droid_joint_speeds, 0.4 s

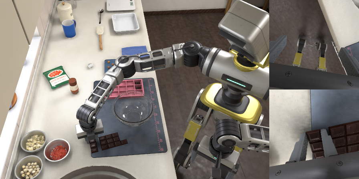R joints 74 53 -77 61 -101 88 -44, 516 -441 17, -4 -5 -100, -78 63 0, 29. L joints 109 20 -91 83 -73 97 -116, 462 55 228, 0 0 -100, 0 -100 0, 110. Torso joints 398. Base. Camera 913 60 1011, -56 -38 -73, -56 83 0

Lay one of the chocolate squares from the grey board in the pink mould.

[-0.01, 0.31, 0.13, 0.32, 0.15, -0.03, 0.01, 0.76, 0.00, 0.00, 0.00, 0.00, 0.00, 0.00, 0.00, 0.00, 0.000, 0.000, 0.000, 0.000]
